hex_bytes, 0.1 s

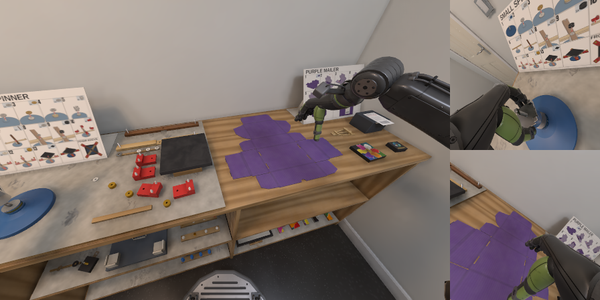R 287 304 436, 0 100 0, -16 0 99, 96, tips 15 -12 123, 21 106 124, 4 106 125, -13 107 122, -28 104 102. L -679 391 223, 0 100 -1, 86 0 -50, 44, tips 14 -16 124, 24 -76 125, 6 -76 125, -10 -43 56, -22 -42 51. Base. Head 0 44. Camera 512, 0 69 72, 100 0 0

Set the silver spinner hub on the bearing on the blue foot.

800800800800800800000800800800800800800800800800800800800800800800801801837800800800B12800800800800800800800800800800800800800800800800800800800800
